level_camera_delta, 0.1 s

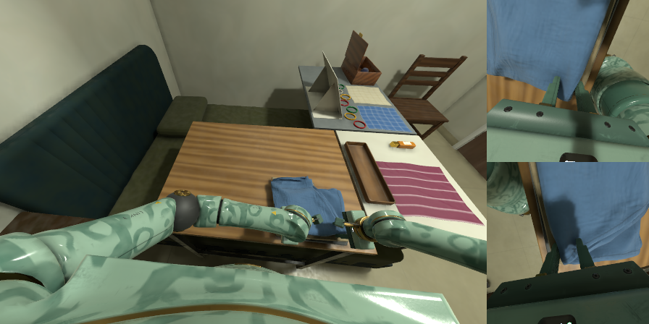R 354 636 169, -11 96 24, -2 -25 97, 31. L 157 634 182, 12 96 24, -6 25 -97, 30. Base. Camera 1476, 0 79 61, 100 0 0

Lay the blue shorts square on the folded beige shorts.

R500498500500500500500 L499498500500500500500 B500500500
